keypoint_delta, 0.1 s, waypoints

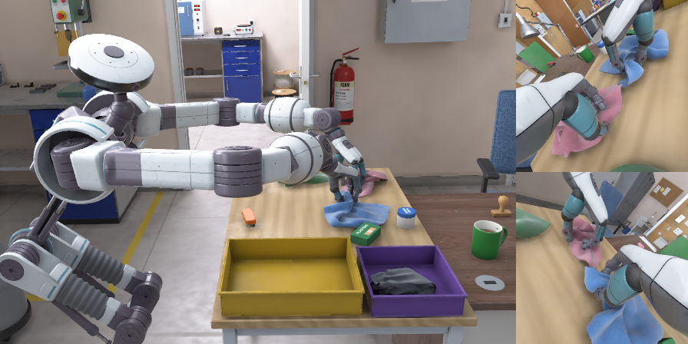R 272 733 1562, 9 100 4, 88 -10 47, 3, tips 22 47 152, 30 76 153, 5 66 155. L 311 736 1720, 3 100 -1, -69 2 73, 27, tips 23 -36 152, 30 -84 154, 6 -82 152. Base. Camera 757, -1 37 93, 100 3 0

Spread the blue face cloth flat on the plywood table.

R505504501501499502493501497t503525490i500488496m502488494 L503527504492499505498501498t499503501i500498500m500498502 B500500499
